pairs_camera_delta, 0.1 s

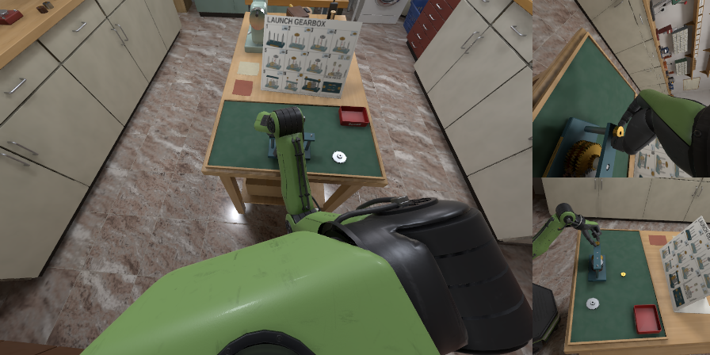R 23 -170 661, 35 -2 94, -86 -40 31, 10, tips 17 29 124, 15 64 125, 6 44 69, -10 40 61. Base. Camera 639, 0 -45 -89

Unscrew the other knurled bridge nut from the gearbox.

position x=+1 y=-1 z=+0 rotation rx=-7.0 ry=-2.8 rz=+19.9 grip=+4 thumb thumb_x=+0 thumb_y=-3 thumb_z=+0 index index_x=+0 index_y=+2 index_z=+0 middle middle_x=+0 middle_y=+0 middle_z=+0 ring ring_x=+0 ring_y=+0 ring_z=+0 | base forward=+0 left=+0 turn_left=+0.0
